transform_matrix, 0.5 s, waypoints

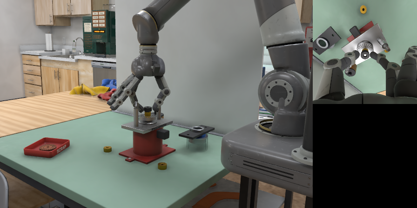R 502 50 172, 0 0 -100, 56 83 0, 29, tips 0 -27 176, 30 121 160, 0 25 178, -30 124 157. Camera -218 831 415, 64 -74 -22, -75 -66 1
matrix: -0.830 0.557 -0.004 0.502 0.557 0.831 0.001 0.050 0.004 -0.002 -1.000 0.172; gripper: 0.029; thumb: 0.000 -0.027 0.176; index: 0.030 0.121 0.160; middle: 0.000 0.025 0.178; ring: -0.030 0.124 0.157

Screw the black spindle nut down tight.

matrix: -0.959 0.283 -0.003 0.502 0.283 0.959 0.001 0.049 0.004 0.000 -1.000 0.172; gripper: 0.005; thumb: 0.000 -0.016 0.173; index: 0.030 0.122 0.159; middle: 0.000 0.008 0.173; ring: -0.030 0.122 0.159
